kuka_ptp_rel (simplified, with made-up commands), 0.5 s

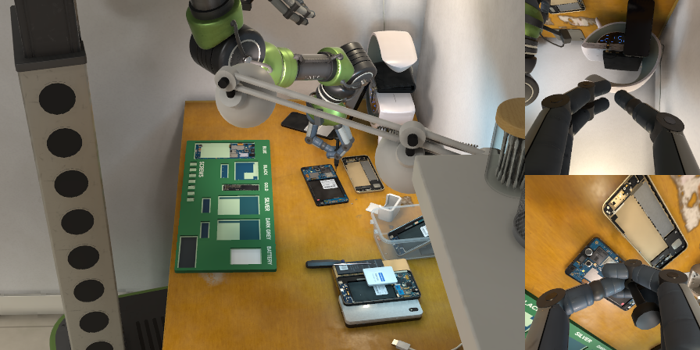R joints -23 10 63 28 -87 62, 440 -34 51, 11 -11 -99, 71 -69 15, 0, tips 0 4 125, 12 -1 128, -12 4 127. L joints -18 -31 128 -46 -57 -60, 438 165 302, 71 -29 -64, 35 94 -4, 4, tips 0 11 146, 12 -10 147, -12 -10 147. Torso joints 792. Base. Camera -116 -1398 1054, 23 78 -58, 96 -28 0

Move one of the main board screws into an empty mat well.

R: PTP_REL {A1 -0.96, A2 -3.94, A3 5.03, A4 -7.15, A5 30.51, A6 59.49}
L: PTP_REL {A1 0.03, A2 0.06, A3 -0.04, A4 0.03, A5 0.00, A6 -0.05}
L: GRIP(4.6)
